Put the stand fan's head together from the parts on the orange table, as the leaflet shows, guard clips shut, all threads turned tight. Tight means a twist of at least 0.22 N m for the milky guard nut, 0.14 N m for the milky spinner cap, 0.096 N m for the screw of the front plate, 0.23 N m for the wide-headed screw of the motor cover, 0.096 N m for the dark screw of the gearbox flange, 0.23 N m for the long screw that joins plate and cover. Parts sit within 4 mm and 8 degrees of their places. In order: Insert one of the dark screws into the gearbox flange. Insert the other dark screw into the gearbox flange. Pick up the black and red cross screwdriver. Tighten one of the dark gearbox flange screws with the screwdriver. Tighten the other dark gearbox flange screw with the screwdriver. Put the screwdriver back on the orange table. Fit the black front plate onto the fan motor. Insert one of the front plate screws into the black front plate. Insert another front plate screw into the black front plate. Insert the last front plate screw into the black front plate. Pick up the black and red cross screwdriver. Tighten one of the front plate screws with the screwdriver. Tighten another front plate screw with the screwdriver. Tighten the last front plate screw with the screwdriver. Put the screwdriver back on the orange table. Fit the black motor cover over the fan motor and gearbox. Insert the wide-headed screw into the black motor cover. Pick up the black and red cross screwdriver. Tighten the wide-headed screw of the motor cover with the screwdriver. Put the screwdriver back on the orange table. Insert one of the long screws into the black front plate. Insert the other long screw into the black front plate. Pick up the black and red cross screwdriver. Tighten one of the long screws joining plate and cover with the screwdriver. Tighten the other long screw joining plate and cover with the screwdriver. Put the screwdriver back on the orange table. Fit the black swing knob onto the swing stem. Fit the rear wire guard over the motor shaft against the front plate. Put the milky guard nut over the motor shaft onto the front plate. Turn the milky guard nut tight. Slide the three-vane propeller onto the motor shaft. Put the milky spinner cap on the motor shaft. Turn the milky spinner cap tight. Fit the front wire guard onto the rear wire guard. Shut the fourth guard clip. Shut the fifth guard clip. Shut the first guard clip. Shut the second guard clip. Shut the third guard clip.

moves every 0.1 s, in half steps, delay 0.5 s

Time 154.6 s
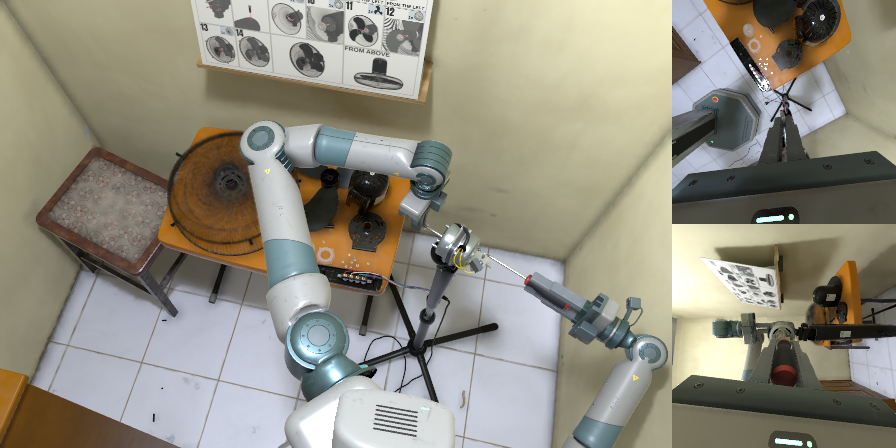C564 R594820369420500559502600502029e601845262 L536822405500600500559500581007e454770422

R498498496617500415500
R498496496618500413500
R498498496618498413500e493496512
R499498497618498413500
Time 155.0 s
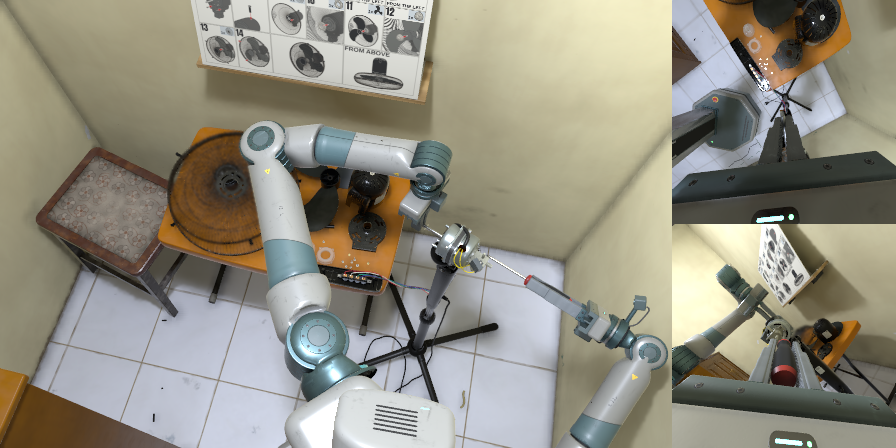C564 R594820369419500559543569559029e599845264 L536822405500600500559500581007e454770422

R499498497617498415500
R500498496617500415500e494498510
R500498496617500415500
R499498497617500415500
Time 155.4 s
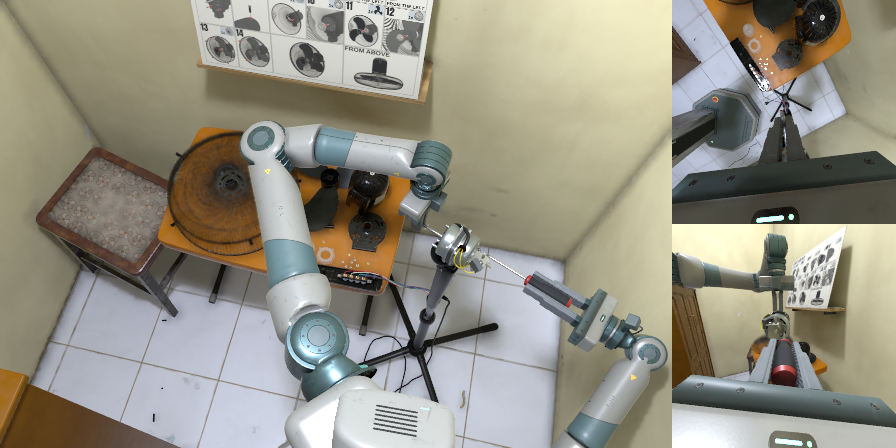C564 R594820369419500559559497581029e597846265 L536822405500600500559500581007e454770422

R499500497617500415500
R499498497612500419500e494498510
R499498497582500440500
R499498497548500464500
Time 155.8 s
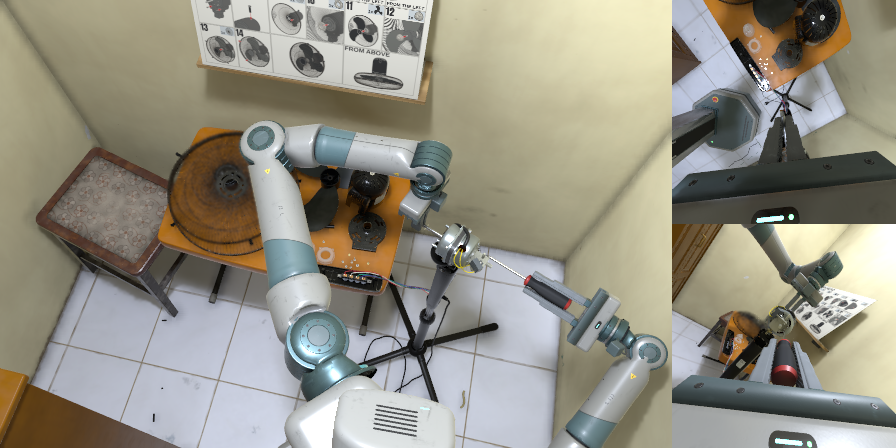C564 R594820369419500559540427556029e596846266 L536822405500600500559500581007e454770422

hold
R499498497
hold
hold
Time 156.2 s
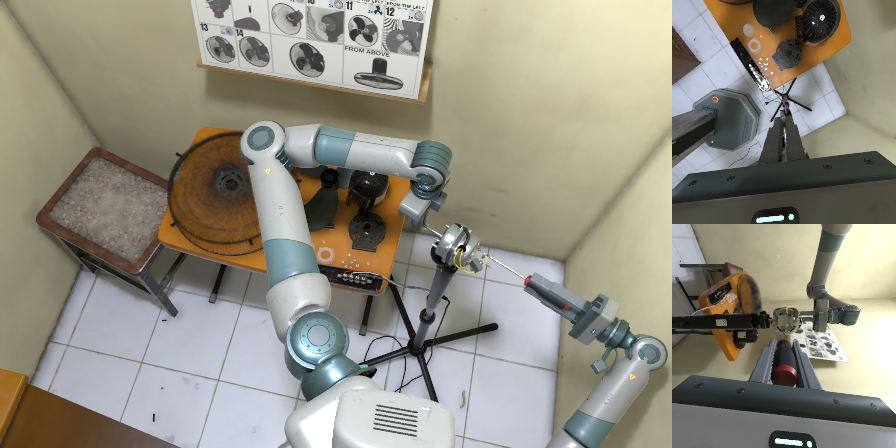C564 R594820368419500559499400499029e595846267 L536822405500600500559500581007e454769422

R491498504507500497500
R483498508510498495500
R483500508
hold
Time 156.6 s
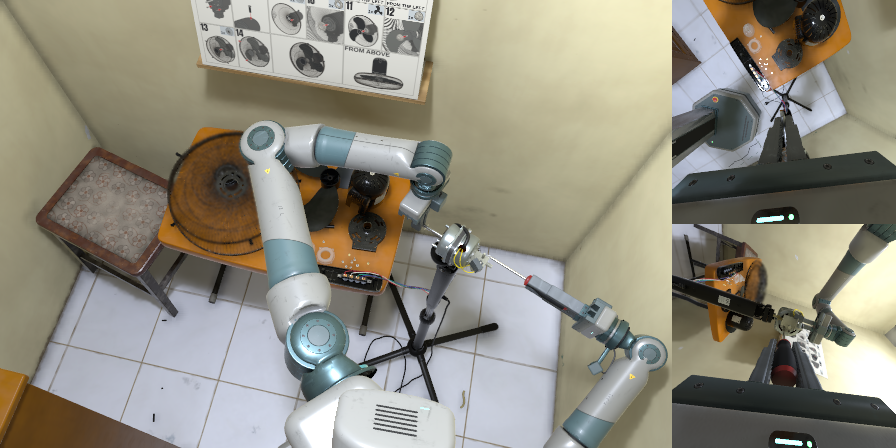C564 R594820369419501559489402485029e595846267 L536822405500600500559500581007e454769422

hold
R498498496501500498500
hold
hold
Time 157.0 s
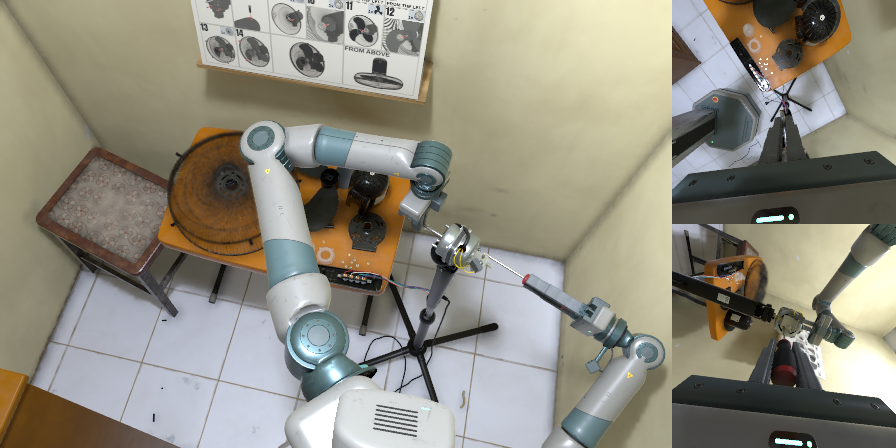C564 R592820370419500559487403482029e594846268 L536822405500600500559500581007e454769422

R498498499
hold
hold
hold
hold
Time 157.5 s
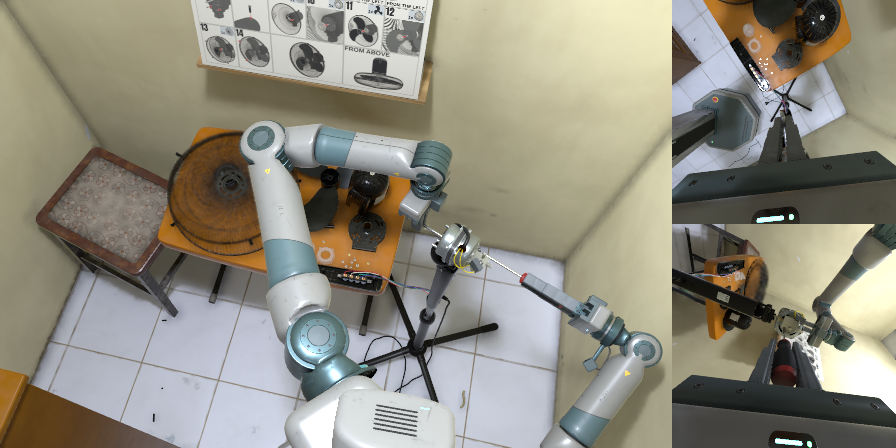C564 R592821370419500559486403481029e594846268 L536822405500600500559500581007e454769422

R499496497
hold
hold
R501496498
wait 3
R499498494
hold
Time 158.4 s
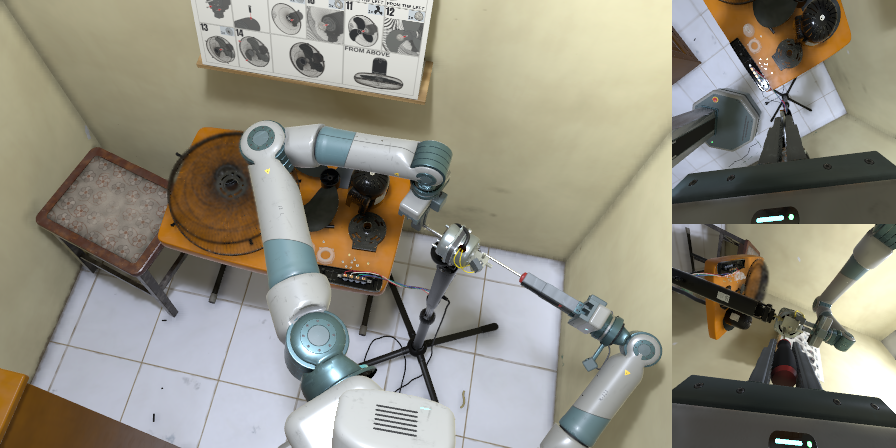C564 R592821370419500559486403481029e594846268 L536822405500600500559500581007e454769422

hold
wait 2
R498498496
hold
hold
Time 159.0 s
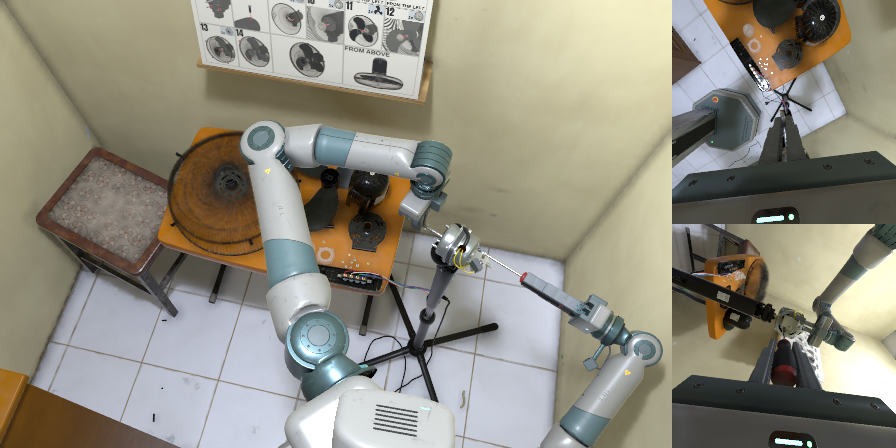C564 R592821370419500559486403481029e594846268 L536822405500600500559500581007e454769422

hold
hold
hold
R494498501
R491498504
hold
R493498500
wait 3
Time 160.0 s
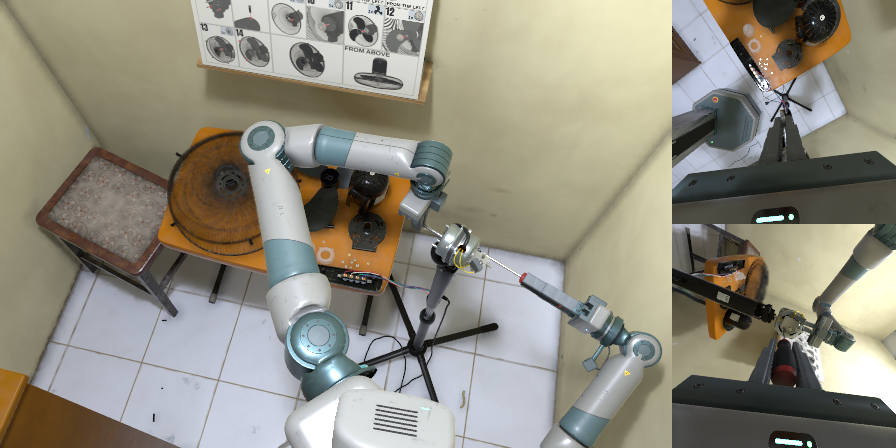C564 R591821370419500559486403481029e593846268 L536822405500600500559500581007e454769422

R496498500495500504500
R496498500465500525500
R496496500430500551500e501498503
R496496500402500571500
R496496500389500579500
R496496500384500583500e503496502
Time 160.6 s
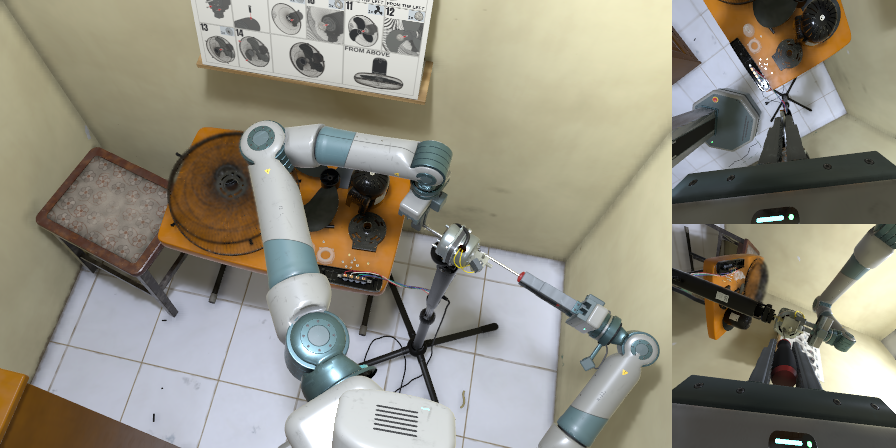C564 R591821371419500559486403481029e593846268 L536822405500600500559500581007e454769422

R496496500380500586500
R496496500380500586500
R496496500380500586500
R496496500382500587500e504498500
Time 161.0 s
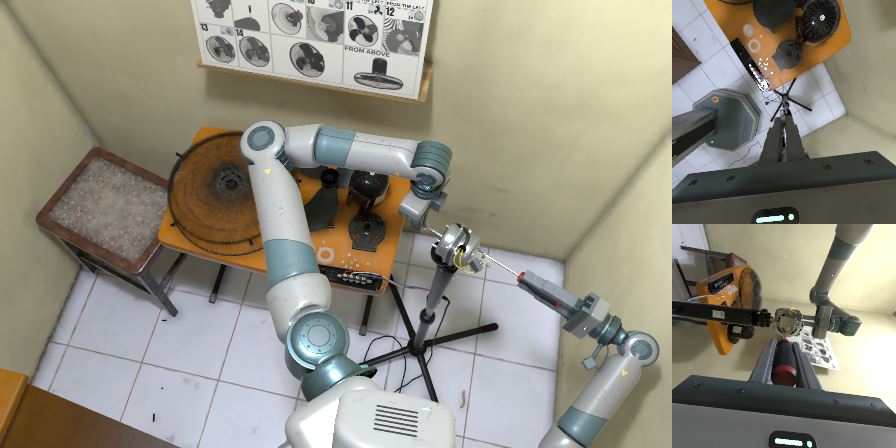C564 R590821371419500559512402516029e593846268 L536822405500600500559500581007e454770422

R496496500381500588500
R496496500381500588500
R496496500381500588500e506498499
R496496500382498587500
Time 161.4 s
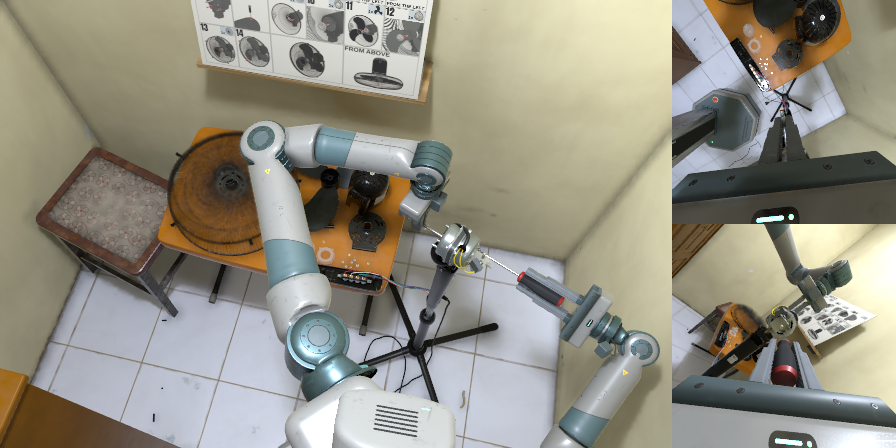C564 R590821371419500559549445568029e594846267 L536822405500600500559500581007e454769422

R496496500382498587500
R496496500380500586500e507496500
R496496500380500586500
R496496500380500586500
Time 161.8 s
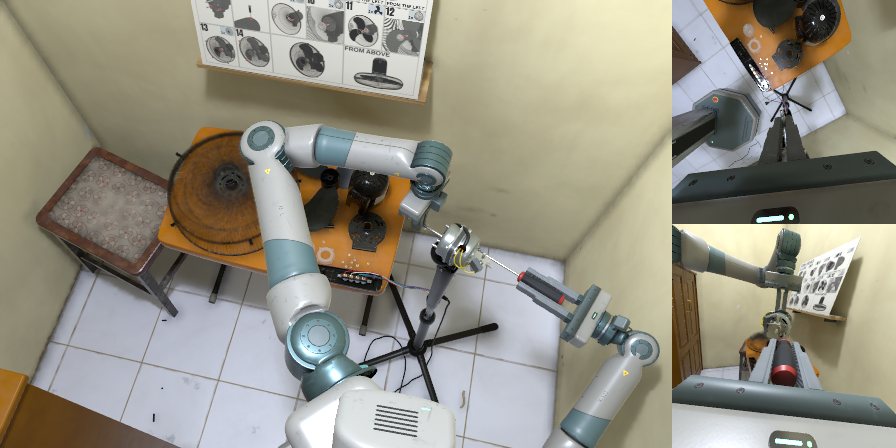C564 R590821371419500559558521579029e595846266 L536822405500600500559500581007e454770422

R496498500381500588500
R496498500381500588500e509496496
R496496500382500587500
R496496500380500586500
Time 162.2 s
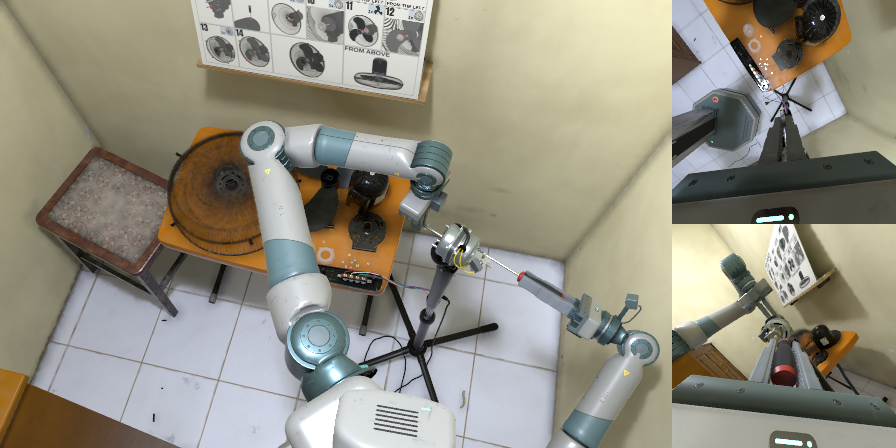C564 R591820371419500559532584544029e597846265 L536822405500600500559500581007e454770422

R496496500380500586500e512494496
R496496500380500586500
R496498500382500587500
R496498500382500587500
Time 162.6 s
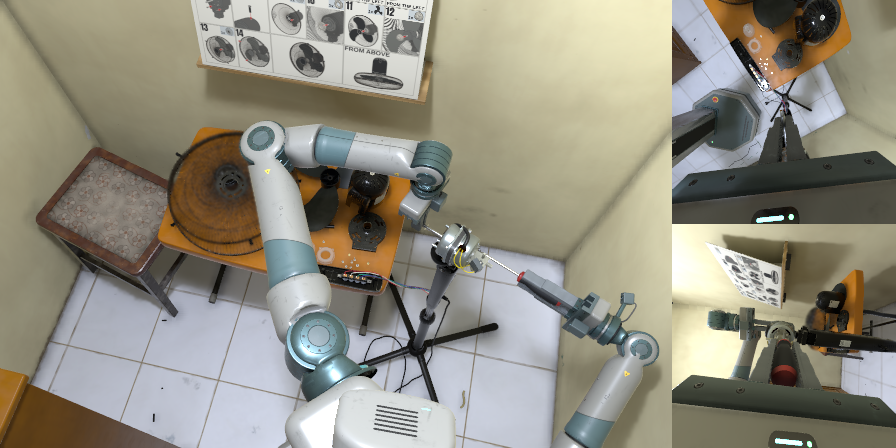C564 R590821371419499559486597482029e598846264 L536822405500600500559500581007e454770422

R496498500381500588500e512494496
R496496500379500587500
R496496500379500587500
R496496500380500586500e518490494
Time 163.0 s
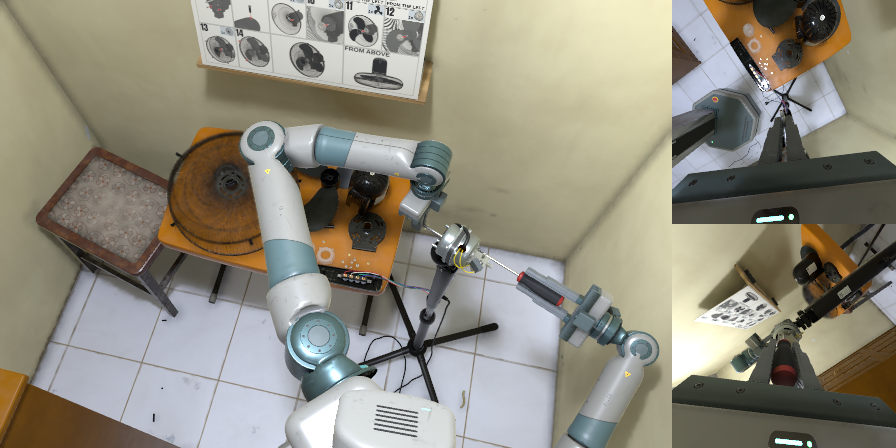C564 R590821371419500559447544427029e600845262 L536822405500600500559500581007e454770422

R496496500387500583500
R496498500417500561500
R496498500452500536500
hold
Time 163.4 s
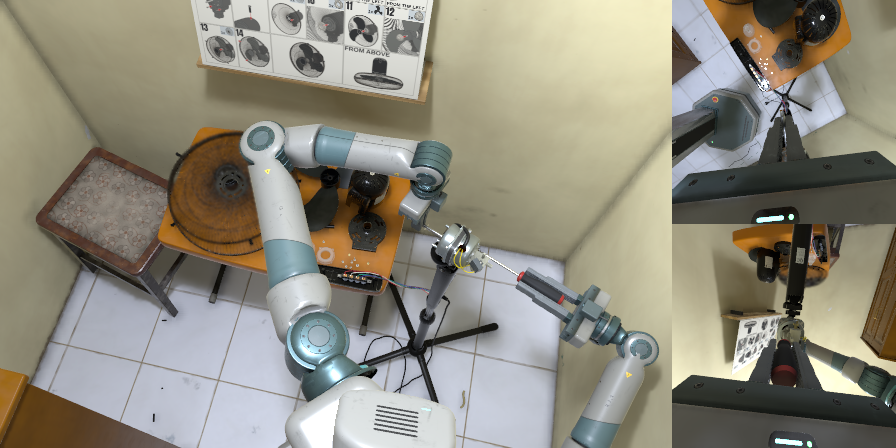C564 R590821371419500559443476422029e603844260 L536822405500600500559500581007e454770422

hold
hold
hold
R500496496
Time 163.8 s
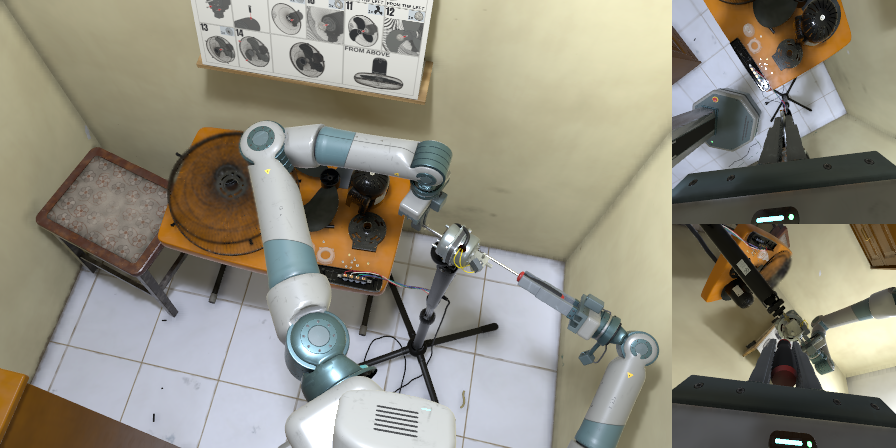C564 R590821371419500559465420452029e605844259 L536822405500600500559500581007e454770422

R507496493505500496500
R508496491535500475500
R507498493570500449500
R503498495597500428500e485504517
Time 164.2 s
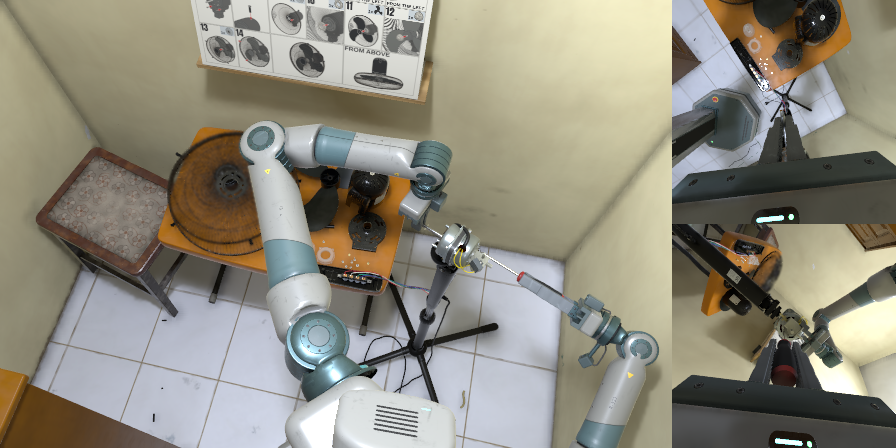C564 R590821371419500559468416456029e605843259 L536822405500600500559500581007e454770422

R501498498611500421500
R499498497616500417500
R501496498616500417500
R499496497617500415500e483502515
R499496497617500415500
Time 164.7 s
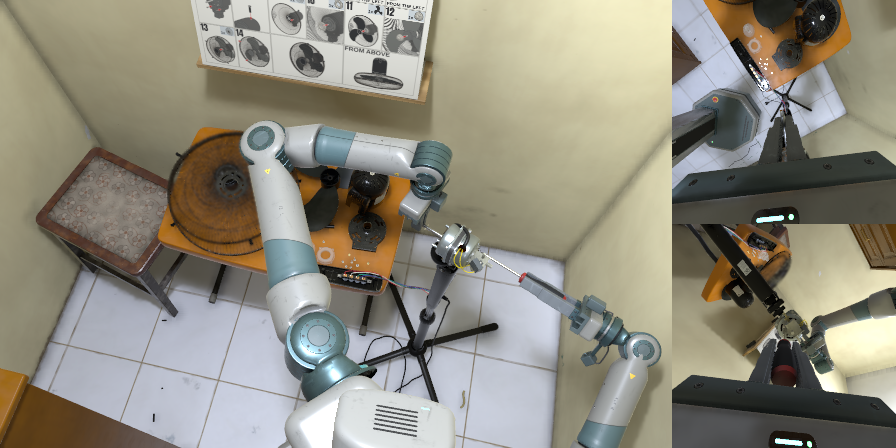C564 R591821370419500559453440435029e605844259 L536822405500600500559500581007e454770422

R499496497618500416500
R499498497618502416500
R499496497618502416500e484502514
R499496497617502415500
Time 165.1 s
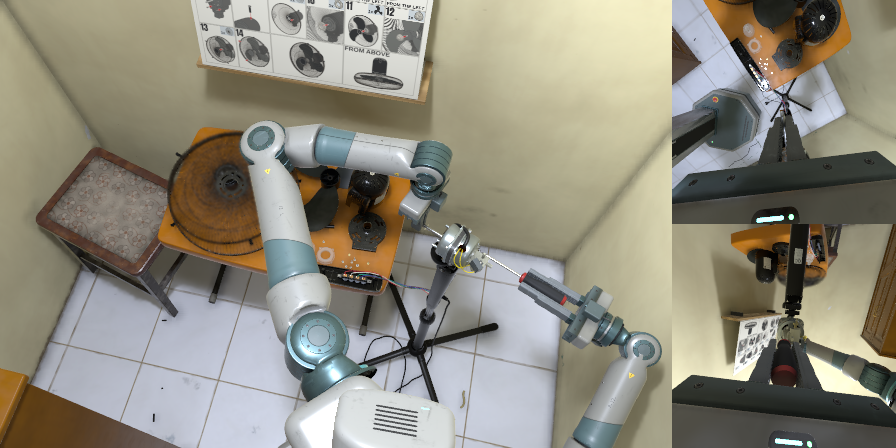C564 R592821370419500559442513420029e602844261 L536822405500600500559500581007e454770422

R499496497617500415500
R499498497617500415500e489500514
R498498496617500415500
R498498496618500416500
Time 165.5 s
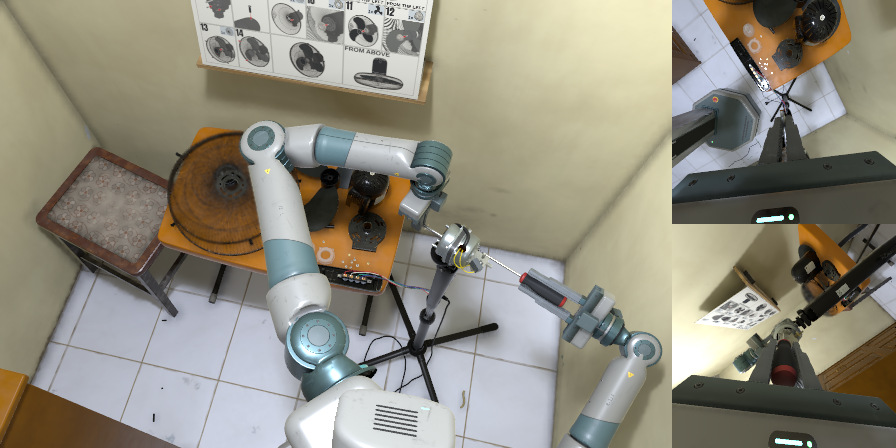C564 R592821370419499559464579451029e600845263 L536822405500600500559500581007e454770422

R498496496620500414500
R498496496620500414500e490498513
R500498496617500415500
R500498496617500415500
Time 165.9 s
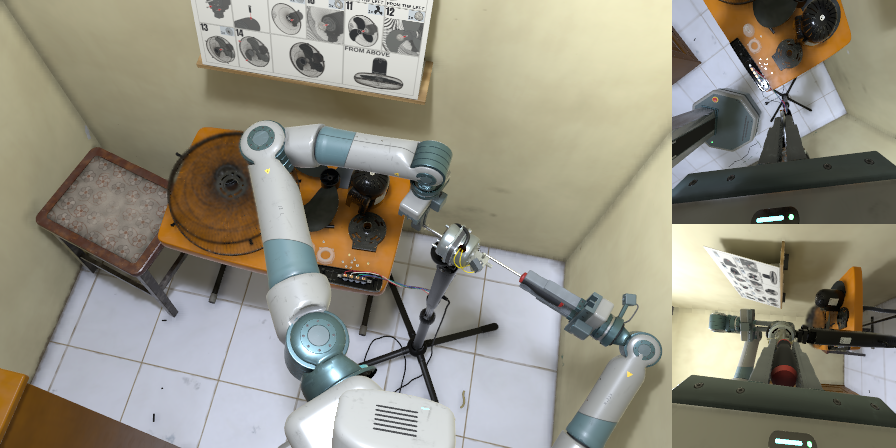C564 R592821370419500559507599510029e598845265 L536822405500600500559500581007e454770422

R500498496617500415500e494498510
R498498496617500415500
R498498496618500416500
R498498496618500416500e492498509
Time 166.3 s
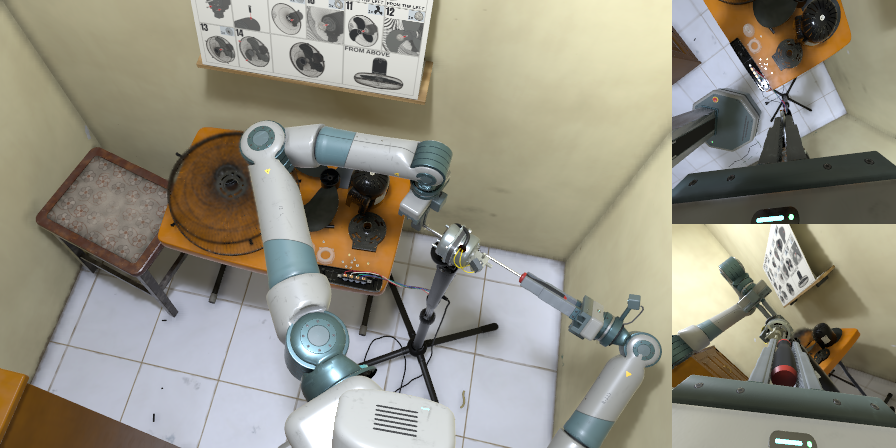C564 R591820370419499559546561565029e596846266 L536822405500600500559500581007e454770422

R499498497618500416500
R499498497618500413500
R499500497618500413500e495498508
R499498497618500413500
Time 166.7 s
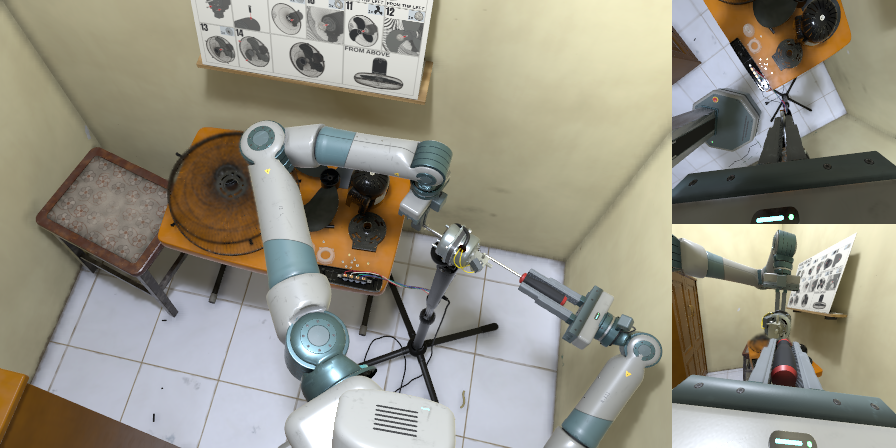C564 R591820370419500559558487580029e595846267 L536822405500600500559500581007e454770422

R499498497617500415500
R499498497612500419500
R499498497582500440500
hold
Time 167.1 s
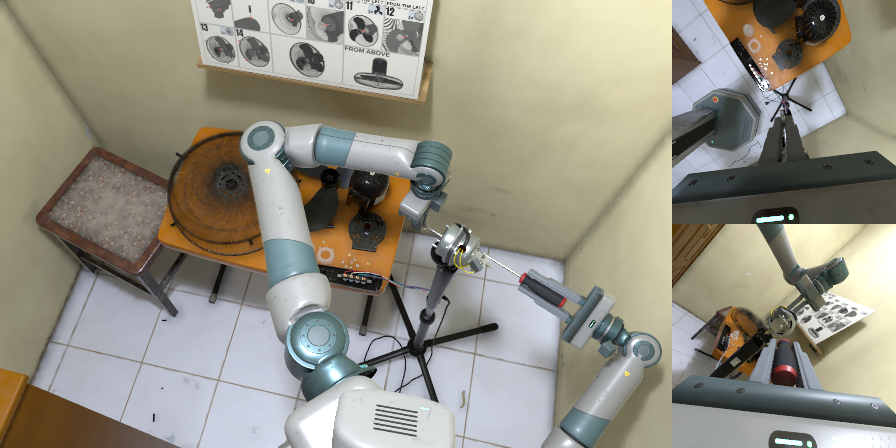C564 R591821370419500559535420549029e594846267 L536822405500600500559500581007e454769422

R499498497521500485500
hold
hold
hold
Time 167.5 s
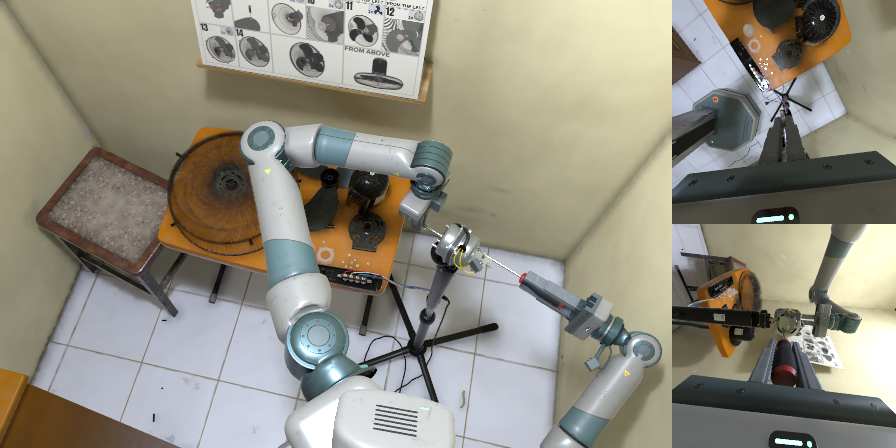C564 R591821370419500559495400493029e594846268 L536822405500600500559500581007e454770422

hold
R497496501
R494496501e494498510
R492496505
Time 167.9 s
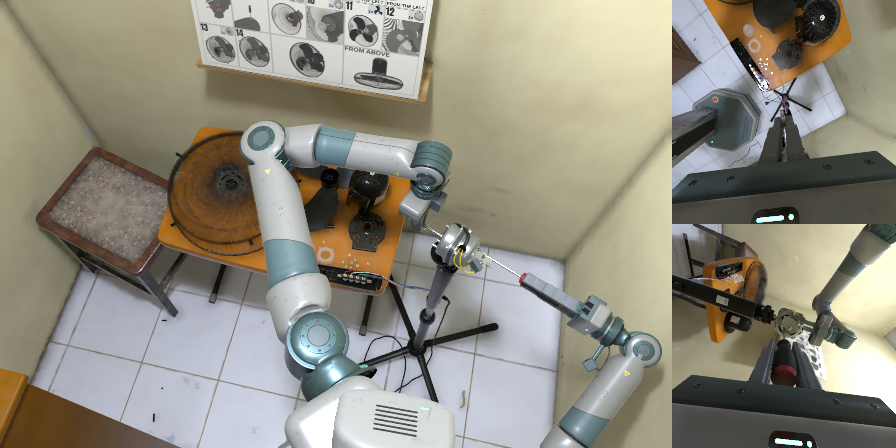C564 R591821370419500559488402484029e594846268 L536822405500600500559500581007e454770422

R490498505494500506500
R491498504464500527500
R492498502430500551500
R494496501403500569500e502496501
R494496501389500579500
R494496501384500583500
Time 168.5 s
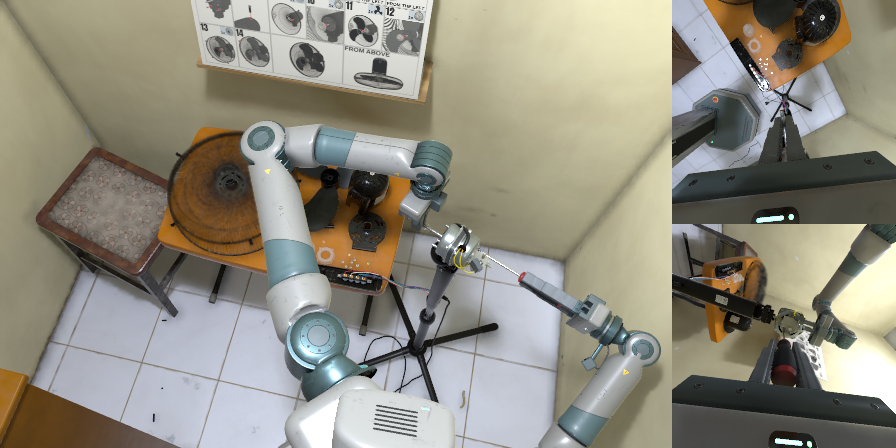C564 R591821371419500559489402485029e593846269 L536822405500600500559500581007e454770422

R494496501383500585500e502498501
R494496501383500585500
R494496501382500584500
R493496500382500584500e503498499
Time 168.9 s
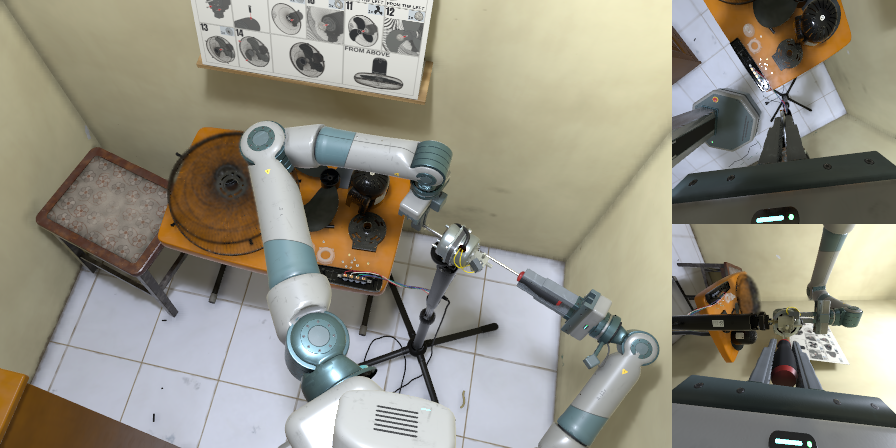C564 R590821371419500558520406527029e593846269 L536822405500600500559500581007e454770422

R493496500380500586500
R493496500382502587500
R494496501382500587500e503498499
R494496501383500585500
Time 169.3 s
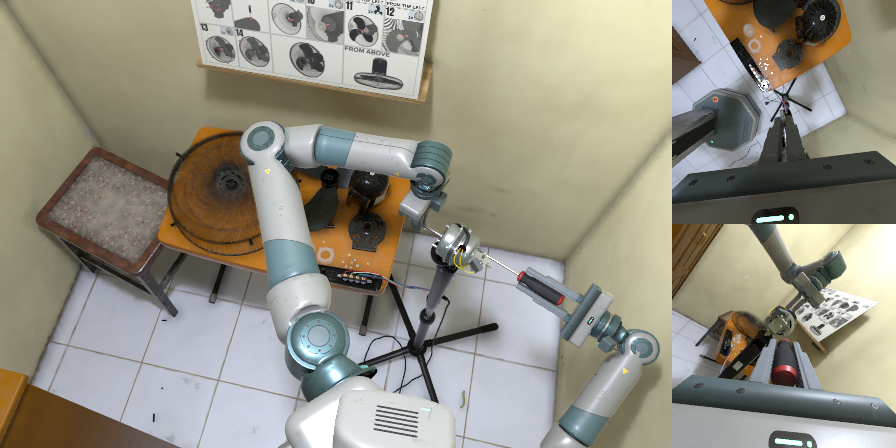C564 R590821371419500558553457573029e594846268 L536822405500600500559500581007e454770422

R494496501383500585500
R494496501382500587500e503498499
R494496501382500587500
R494496501382500587500
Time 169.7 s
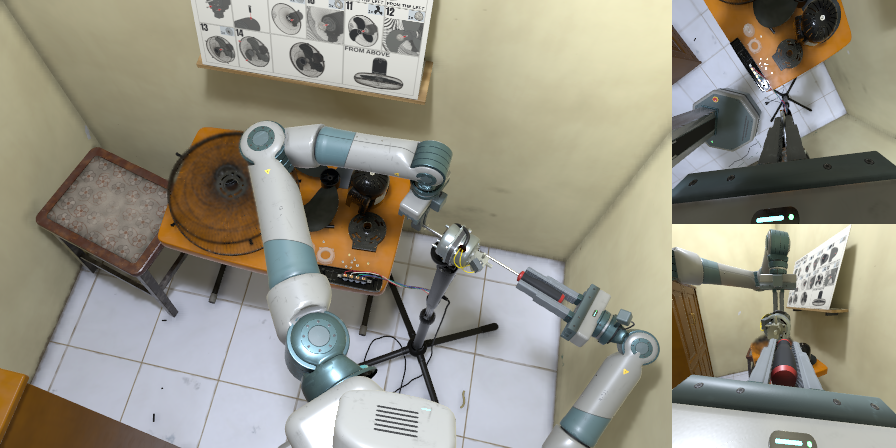C564 R590821371419500559555534576029e595846267 L536822405500600500559500581007e454770422

R494496501383500585500e506498499
R494496501382500584500
R494496501382502584500
R494496501380502586500e508498495
